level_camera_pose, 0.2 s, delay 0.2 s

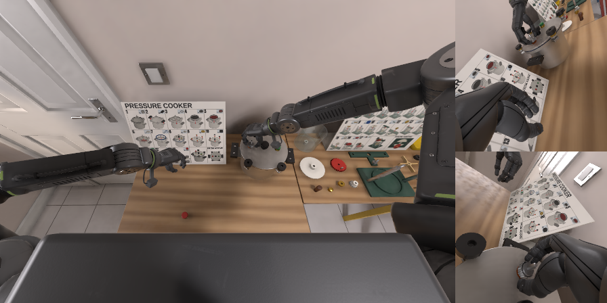R 98 514 359, 1 100 -1, -89 1 46, 29, tips 12 18 104, 20 60 106, 6 60 106, -9 34 54, -18 33 48. L -186 525 253, 1 100 0, -71 0 -71, 16, tips 13 -25 105, 20 -54 106, 6 -54 106, -8 -33 56, -18 -33 50. Base. Head 0 58. Camera 677, 0 85 53, 100 0 0
R525629340501600499411501546029t500500500i500500500m500500500r500500500l500500500 L453631313501600500429500429016t500500500i500500500m500500500r500500500l500500500 B500500500 E500500

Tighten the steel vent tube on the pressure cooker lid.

R525629340501600499401501489030i500501500l500500501 L454631313501600500429500429016m500499500
